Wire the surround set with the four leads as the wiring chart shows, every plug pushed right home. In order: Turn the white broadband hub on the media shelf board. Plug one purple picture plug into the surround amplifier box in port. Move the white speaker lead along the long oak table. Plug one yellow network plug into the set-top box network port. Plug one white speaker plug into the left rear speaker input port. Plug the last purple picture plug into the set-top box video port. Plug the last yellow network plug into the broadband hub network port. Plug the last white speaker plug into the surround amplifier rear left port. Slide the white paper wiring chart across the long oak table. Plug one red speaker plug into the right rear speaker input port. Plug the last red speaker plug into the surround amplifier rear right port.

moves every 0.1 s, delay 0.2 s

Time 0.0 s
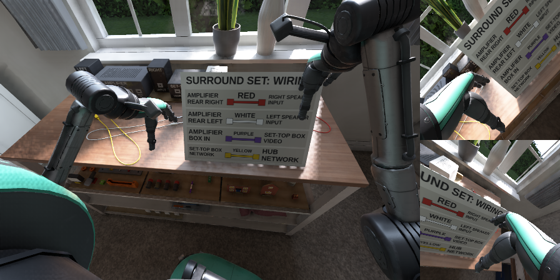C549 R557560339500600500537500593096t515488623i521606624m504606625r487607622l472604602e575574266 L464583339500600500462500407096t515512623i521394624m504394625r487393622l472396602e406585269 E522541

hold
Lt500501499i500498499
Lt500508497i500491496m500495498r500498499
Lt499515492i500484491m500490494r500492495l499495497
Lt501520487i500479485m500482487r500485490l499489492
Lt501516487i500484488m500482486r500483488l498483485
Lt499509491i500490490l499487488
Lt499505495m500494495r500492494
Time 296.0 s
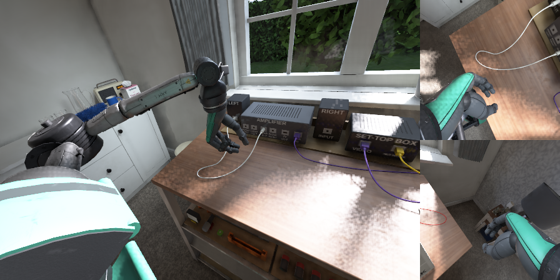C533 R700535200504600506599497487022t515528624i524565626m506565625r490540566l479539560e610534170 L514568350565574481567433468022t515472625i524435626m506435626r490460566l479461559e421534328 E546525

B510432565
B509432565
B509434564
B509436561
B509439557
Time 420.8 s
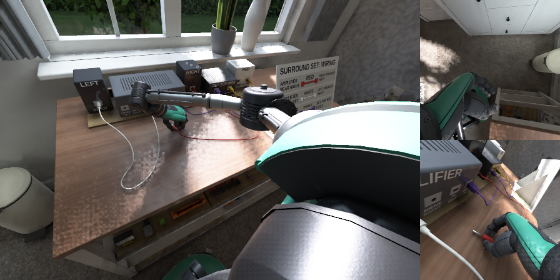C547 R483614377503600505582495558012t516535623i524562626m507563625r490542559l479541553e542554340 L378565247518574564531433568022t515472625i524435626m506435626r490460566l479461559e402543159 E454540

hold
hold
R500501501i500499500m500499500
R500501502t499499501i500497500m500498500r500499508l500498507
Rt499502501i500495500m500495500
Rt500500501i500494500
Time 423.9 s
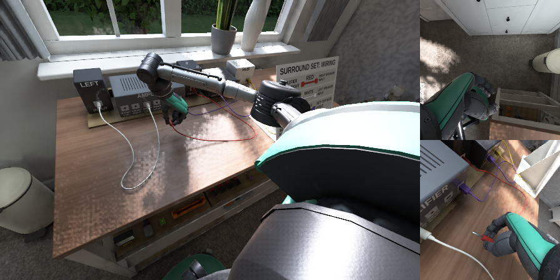C547 R479602373473595488586530542009t515535624i523558626m506560626r490541557l478541552e551551341 L378565247518574564531433568022t515472625i524435626m506435626r490460566l479461559e402543159 E454540

R499497497496503505500
R499498499498501503500
hold
R500500500500500500500t502508498i500497499m500496498r500501500
hold
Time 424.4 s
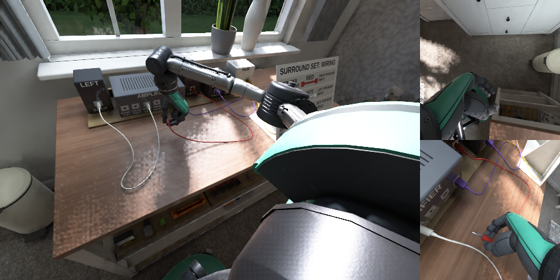C547 R478599371461591483584542535009t515535624i523558626m506560626r490541557l478541552e554551340 L378565247518574564531433568022t515472625i524435626m506435626r490460566l479461559e402543159 E454540

hold
R499500503
R496501508
R493502515
R490502521
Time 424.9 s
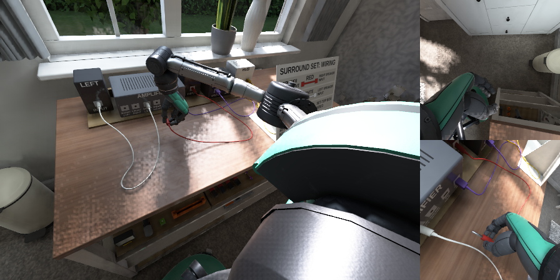C547 R477600372461591483584542535009t515535625i524559626m507560625r490542557l478541552e552551340 L378565247518574564531433568022t515472625i524435626m506435626r490460566l479461559e402543159 E454540

R488502525500501500500
R487502526500501499500
R487502525
R488502523500500500500
R491502519
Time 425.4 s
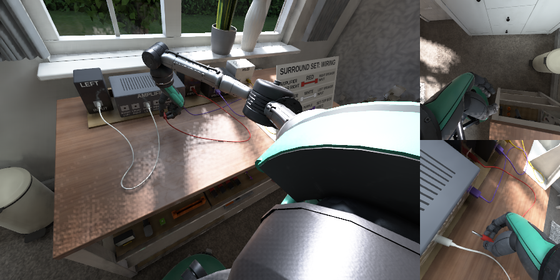C547 R472601384462591482584542534009t516535625i524559626m507560625r490542557l478541552e540551341 L378565247518574564531434568022t515472625i524435626m506435626r490460566l479461559e402543159 E454540

R494501514
R496501509
R497500505
R499500503
hold
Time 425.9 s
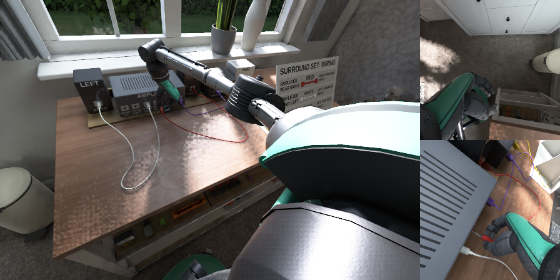C547 R468602392462591482584542533009t516535625i524559626m507560625r490542557l478541552e532549340 L378565247518574564531434568022t515472625i524435626m506435626r490460566l479461559e402543159 E454540

hold
hold
R499500500501499500500
R498500501501498500500
R498500502501497501500
R498500502501496501500
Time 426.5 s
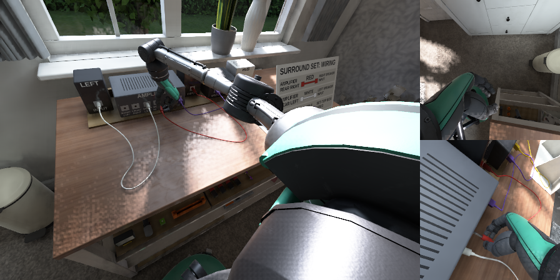C547 R467602392462591483584542535009t516535625i524559626m507560625r490542557l478541552e532549340 L378565247518574564531433568022t515472625i524435626m506435626r490460566l479461559e402543159 E454540

hold
Rt500508497i499496499m500497499
hold
hold
R500499501
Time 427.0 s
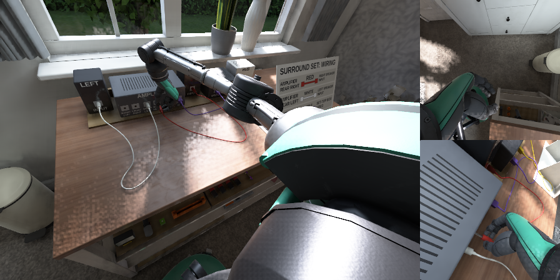C547 R467602393462591482582542538009t515535624i524559626m507560625r490542557l478541552e532549340 L378565247518574564531434568022t515472625i524435626m506435626r490460566l479461559e402543159 E454540

R499499502
R498499503
R498500504
R498500504
R498499503
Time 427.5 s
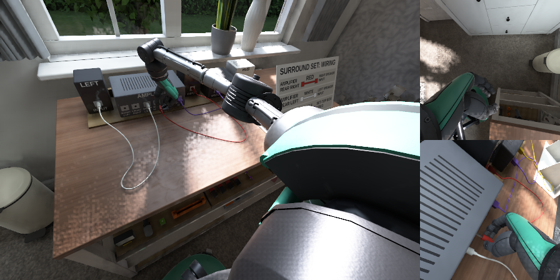C547 R466602394462591482582542538009t515535624i524559626m507560625r490542557l478541552e531549340 L378565247518574564531434568022t515472625i524435626m506435626r490460566l479461559e402543159 E454540

R499499501
hold
hold
R500500501
R500500502
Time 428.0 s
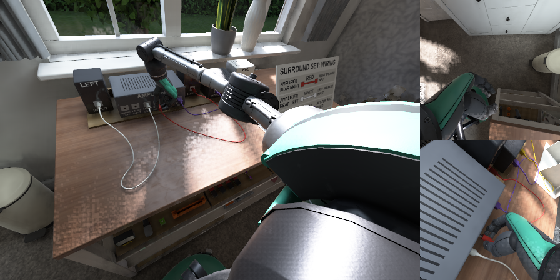C547 R465602395462591482582542538009t515535624i524559626m507560625r490542557l478541552e529549340 L378565247518574564531434568022t515472625i524435626m506435626r490460566l479461559e402543159 E454540

R499499502
R499499502
hold
hold
hold
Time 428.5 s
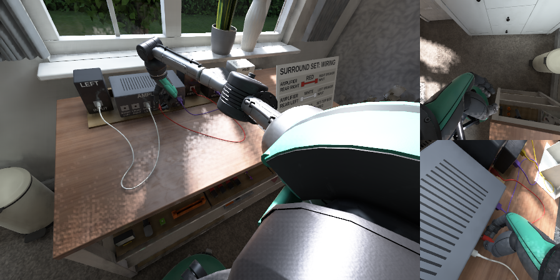C547 R465602396462591482582542538009t515535624i524559626m507561625r490542557l478541552e528548340 L378565247518574564531434568022t515472625i524435626m506435626r490460566l479461559e402543159 E454540

R500500500t502517495i498491497m499492497r500500501l500500501
R499500501t504529487i497484494m499486493
R498501502t506538480i496479491m498481490r500501500
R498500504r500501498l501501499
R498500505t507537480m500481490
R498500505t508538479m504482490
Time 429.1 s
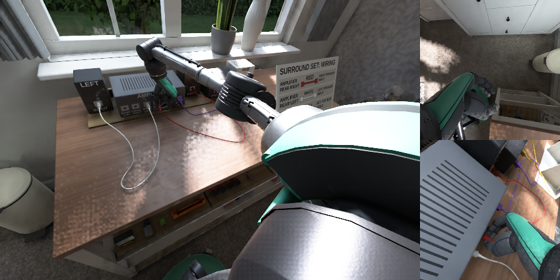C546 R464602396462591482582542538006t513537624i521558626m503559625r490542558l478541553e527548340 L378565247518574564531433568022t515472625i524435626m506435626r490460566l479461559e402543159 E454540

R498500505l500500499
R498500505
R498501505
R499501504
hold
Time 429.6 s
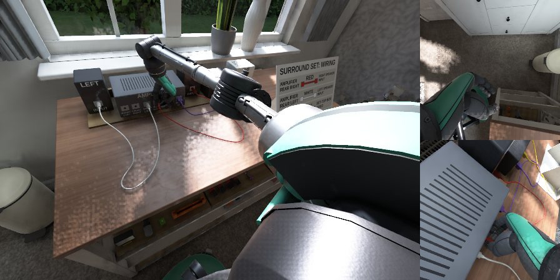C546 R463602399462591482582542539006t512537624i520558625m500558625r490543556l478542551e523547339 L378565247518574564531433568022t515472625i524435626m506435626r490460566l479461559e402543159 E454540

hold
R499501502
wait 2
Rt504521492i501489496m504490495
R500500501t500499500i500499500m500499500
R501500500i499501500m499501500
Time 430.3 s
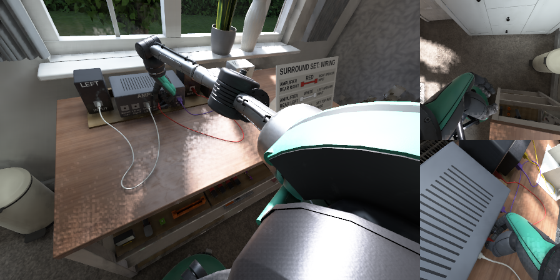C546 R463602399462591482582542538006t511536624i520558625m501558625r490543556l478542551e522546339 L378565247518574564531433568022t515472625i524435626m506435626r490460566l479461559e402543159 E454540

R501500498501500500500t500499500i499502500m499501500
R501500496502500501500t500500499i499502500m499502500
R501500496503500502500t500498500i500503500m499503500e516501503
R502501495504501502500t502494500i502505500m502506500r500498504l500499501
R502501495504501502500t503495500i503504500m504505500r500499504l500498505
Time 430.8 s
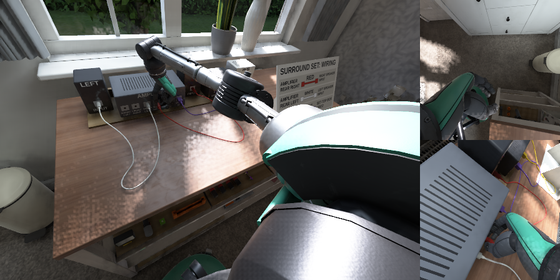C547 R464602398461591484582542539012t511533624i519560626m500561625r490543556l478542551e525547339 L378565247518574564531433568022t515472625i524435626m506435626r490460566l479461559e402543159 E454540

R502501496504500502500t503498500i503502500m505502500r500497504l500499504
R501500497503500502500i502500500m503499500r500499505l500499502
R501501497502500502500m503498500l501498503
Ri501500500r500501503
R501500500500500500500r500500502
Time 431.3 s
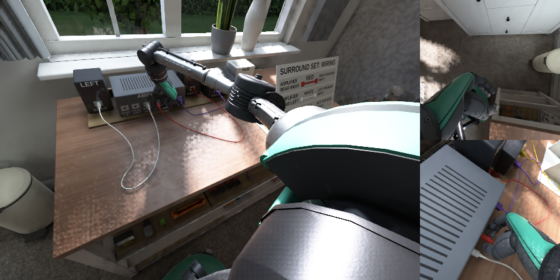C547 R464603396458590490581542541020t514529624i523564626m505565625r490540563l478540555e533549341 L378565247518574564531433568022t515472625i524435626m506435626r490460566l479461559e402543159 E454540

R500499500l500500501
Rt501502500i500497500m500497500l500501502
Rt501503499i500497499m500498499
Rt502513497i499492498m500494498r500501498l500501499
Rt500500501i500499500m500501500r500500501l500500501
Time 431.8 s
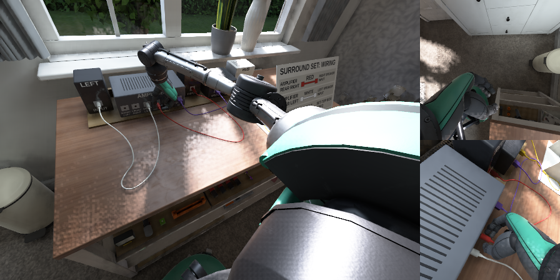C547 R464603396457590491580542542017t515530624i524563626m506563625r490540566l479539559e534549341 L378565247518574564531434568022t515472625i524435626m506435626r490460566l479461559e402543159 E454540

Rt500507498i499496499m500496499r500500499l500500499
Rt501515495i499491497m499493497r500500497l501500497
Rt502520492i498489496m499490496l501501497
Rt504530485i497483493m499486493r500500497l501501497
Rt504527486i497484493m500488494r499500497l500500498
R500500499t502521491i499486495m500490496l500500498
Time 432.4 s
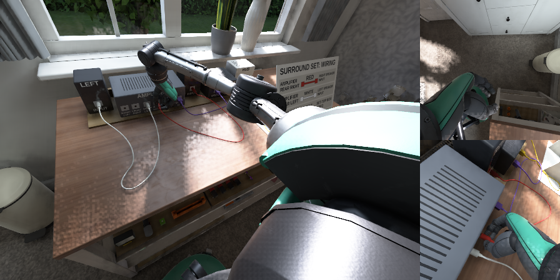C547 R464603396457590491581542542007t515537623i523560625m506558623r491540562l479540556e534549341 L378565247518574564531433568022t515472625i524435626m506435626r490460566l479461559e402543159 E454540

Ri499485495r500500497l500500498
Rl500501498
Rt502523490i497485494r500501498l500501498
R500501500t503527487i497483493m499488494
Rt503530485i497481492m499486493r500501499l500501499
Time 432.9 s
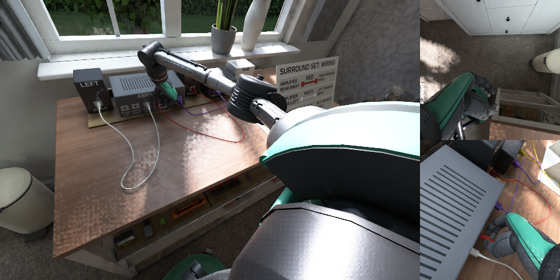C547 R464603396457590491581542542006t516537623i524559625m506557624r490540558l478541552e534549341 L378565247518574564531433568022t515472625i524435626m506435626r490460566l479461559e402543159 E454540

Rt504532483i496480491r500501499l500501499
R499500501t504534482m500484492
R498501502i496480491r499501499
R498501503
R498501505
R497501506
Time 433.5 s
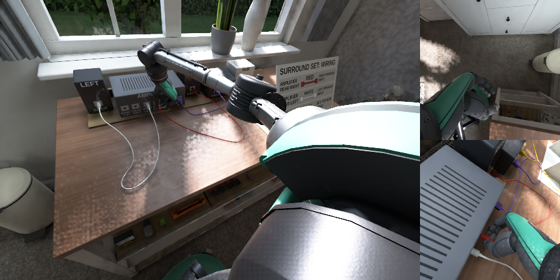C546 R464603396458590491581542542005t515537623i522559625m505556624r490542556l478542551e533549341 L378565247518574564531433568022t515472625i524435626m506435626r490460566l479461559e402543159 E454540

R496501507
R495500507
R495500508
R495500508
R496500507
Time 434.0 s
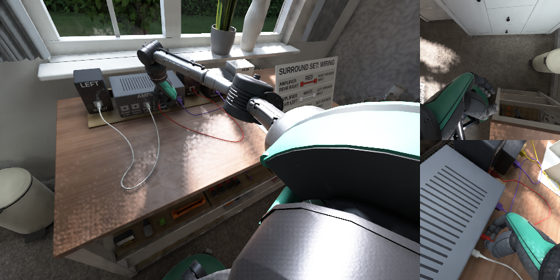C546 R463603398458590490581542541005t515538623i522559625m505556624r490542556l478542551e531549341 L378565247518574565531433568022t515472625i524435626m506435626r490460566l479461559e402543159 E454540

R496500507
R497500507
R497500507
R497501506
R497501506
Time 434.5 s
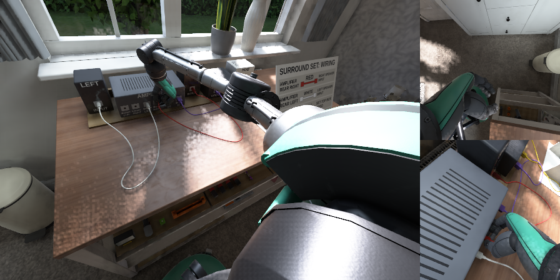C546 R463603399458590490581542541005t515537623i522559625m505556624r490542556l478542551e529548341 L378565247518574564531433568022t515472625i524435626m506435626r490460566l479461559e402543159 E454540

R496501505
hold
hold
R498500504
R499500502
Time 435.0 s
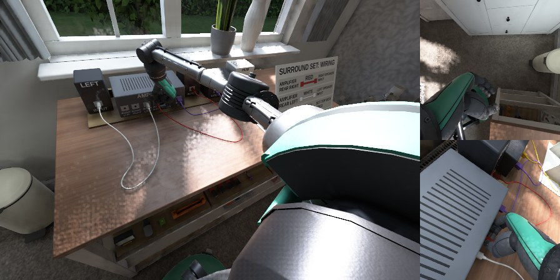C546 R462603399458590490581542541005t514537623i522559625m505556624r490542556l478542551e528548341 L378565247518574565531433568022t515472625i524435626m506435626r490460566l479461559e402543159 E454540

R500500499
R501500497
R501500497t505534482i497479491m500483491r500501499
Rt504534483r500501500
Rt503526489i500484494m501489494r500500502l500500501
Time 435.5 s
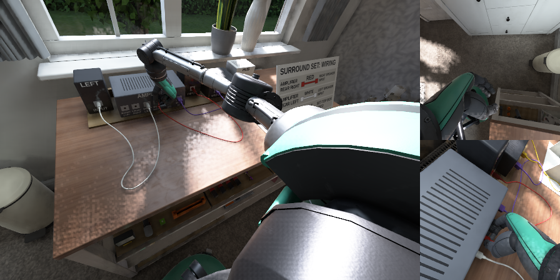C547 R463603398457590491580542542005t515537623i520559625m504556624r490542556l478542551e531549340 L378565247518574564531434568022t515472625i524435626m506435626r490460566l479461559e402543159 E454540

Rt502509497i505493498m503497498r500498506l501498505
R502500497t500493501i505505500m503509501
R502499499t499491501i503507500m501511502r500499507l501498506
R504493499t498491501i502507500m501511502
R507488498t499495500i501504500m501504501r500499503
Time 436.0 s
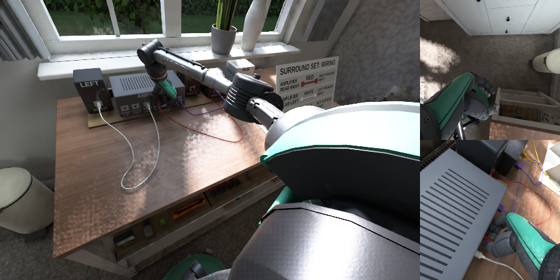C546 R464602398458590491580542542015t516532624i523562625m505562624r490541563l479539557e532549340 L378565247518574564531433568022t515472625i524435626m506435626r490460566l479461559e402543159 E454540

R511486490t500499500i500501500m501500500r500500501l500500501
R515488481t500501500i500499500
R517489474m500499500
R517491471
R517491470
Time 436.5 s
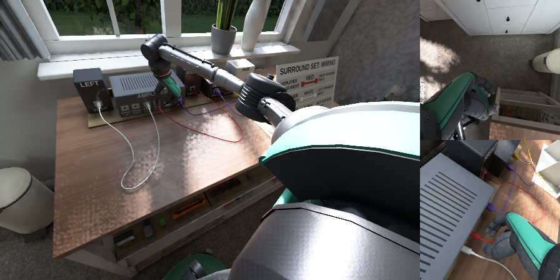C547 R469597392457590491580542542023t515528624i524566625m507566625r490540566l478539559e540548341 L378565247518574564531433568022t515472625i524435626m506435626r490460566l479461559e402543159 E454540

R517491471e528495499
R514492476
R511495482
R506498490
hold
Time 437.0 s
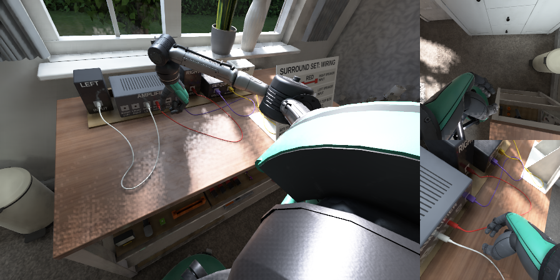C546 R477592378457590492580542542022t515528624i524565625m506565625r490540566l478539559e554547341 L378565247518574564531433568022t515472625i524435626m506435626r490460566l479461559e402543159 E454540

R500499500
hold
hold
hold
R500497500501498500500t500499500i500501500m500501500
R501493499502495499500t500497500i500503500m500503500
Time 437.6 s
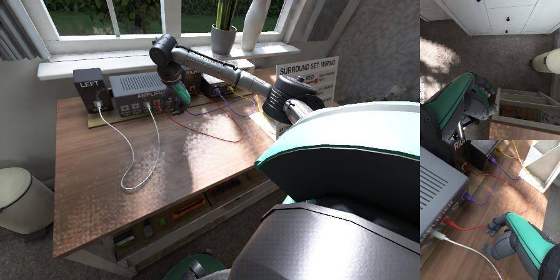C546 R478592377458590491581542542022t515528624i524565625m506565625r490540566l478539559e557547341 L378565247518574564531433568022t515472625i524435626m506435626r490460566l479461559e402543159 E454540

R501487499504492497500
R501482498506489496500i500503500m500502500
R501479498507487495500t500497500i500503500m500503500
R502478498507486495500
R502477498507485494500t500495500i500504500m500505500
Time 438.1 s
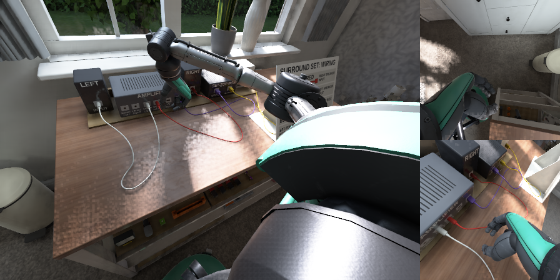C547 R479585376464593492575534557029t515525624i524569625m506569625r490540566l478539559e557545341 L378565247518574564531433568022t515472625i524435626m506435626r490460566l479461559e402543159 E454540

R501477497507485495500t500498500i500502500m500502500
R501478497507485495500t500495500i500505500m500505500
R502478498507486495500t500498500i500502500m500502500
R502479498507486495500t500494500i500505500m500505500
R501480498507487495500t500498500i500502500m500502500
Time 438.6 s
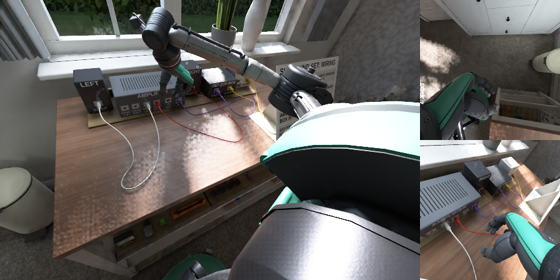C547 R480575375474596496560520577039t515520624i524574625m506575625r490540566l478539559e559542341 L378565247518574564531433568022t515472625i524435626m506435626r490460566l479461559e402543159 E454540

R501485498505491497500t500496500i500504500m500503500
R501490499503494498500m500502500
hold
hold
hold
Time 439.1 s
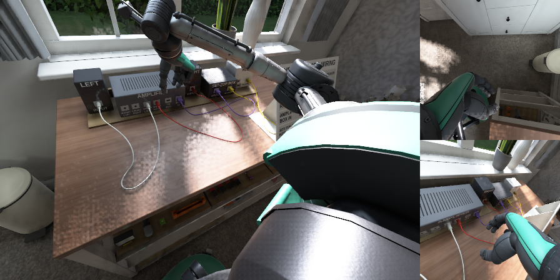C546 R481567375481598500546509588049t514515624i524579625m506579625r490540566l478539559e560539342 L378565247518574564531433568022t515472625i524435626m506435626r490460566l479461559e402543159 E454540

R500499499
hold
hold
R500500500
hold
hold
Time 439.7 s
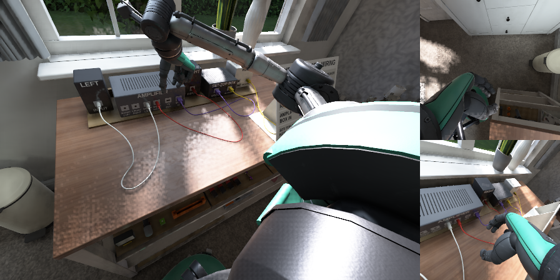C546 R481567374480598500546509588049t514515624i524579625m506579625r490540566l478539559e560539342 L378565247518574564531433568022t515472625i524435626m506435626r490460566l479461559e402543159 E454540

hold
hold
hold
hold
hold
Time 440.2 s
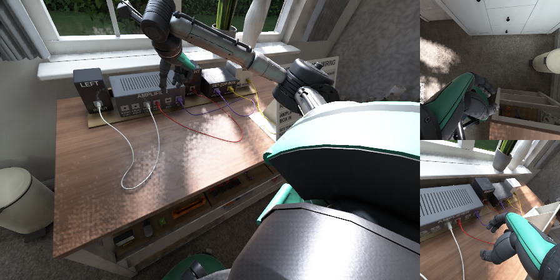C547 R481567374480598500546509588049t514515624i524579625m506579625r490540566l478539559e560539342 L378565247518574564531433568022t515472625i524435626m506435626r490460566l479461559e402543159 E454540

done
